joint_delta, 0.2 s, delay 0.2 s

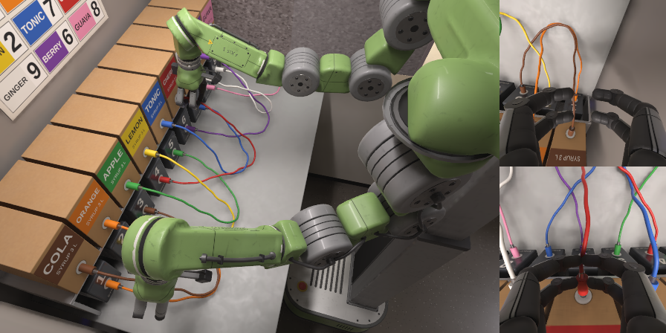R joints -9 14 63 41 122 144 41, 608 -122 1044, 13 0 -99, -1 100 0, 0, tips 18 -8 130, 18 6 130, -18 13 130, -18 -15 131. L joints 33 -19 86 63 125 150 10, 466 415 1082, 29 5 -96, -20 98 0, 24, tips 18 20 131, 18 -20 131, -18 -21 130, -18 20 131. Torso joints 762. Base. Camera 221 503 1721, 19 -53 -83, -96 -27 -4

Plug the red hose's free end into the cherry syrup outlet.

R503541462488515480512500t500518485i500473477m500473480r500529479 L498505496497500498503500t500500500i500500500m500500500r500500500 B500500500
